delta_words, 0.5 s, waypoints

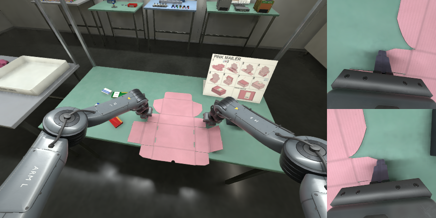R 289 690 434, 5 94 34, 99 -1 -13, 0. L -114 695 488, 4 94 34, 99 0 -12, 0. Base. Head 8 52. Camera 711, 0 79 61, 100 0 0

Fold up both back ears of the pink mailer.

R left 35 up 41 away 5 tipaway 1 tipleft 11 L right 3 down 1 near 1 ccw 1 open 1 B500500500
